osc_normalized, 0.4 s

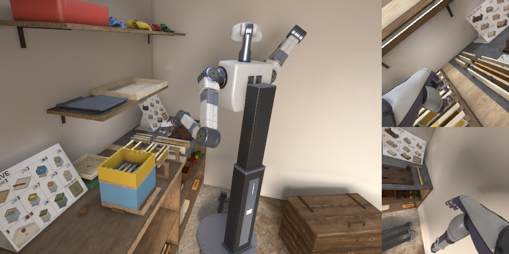R 412 -470 462, 0 0 -100, 100 0 0, 96, tips 15 -12 123, 21 106 124, 4 106 125, -13 107 122, -28 104 102. L 337 357 208, 24 6 -97, -82 -52 -23, 2, tips 16 -33 123, 16 -57 123, 6 -44 74, -10 -40 65, -22 -39 59. Base. Camera -990 971 835, 80 -49 -36, -50 -86 5

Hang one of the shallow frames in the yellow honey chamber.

[0.000, 0.000, 0.000, 0.000, 0.000, 0.000, -1.00, 0.000, 0.000, 0.000, 0.000, 0.000, 0.000, 0.000, 0.000, 0.000, 0.000, 0.000, 0.000, 0.000, 0.000, 0.000, -0.407, 0.251, -0.171, -0.094, 0.256, 0.230, 1.00, -0.006, 0.059, 0.024, -0.007, -0.074, 0.028, 0.001, -0.001, 0.017, -0.001, -0.001, 0.017, 0.003, 0.000, 0.015, 0.000, 0.000, 0.000]
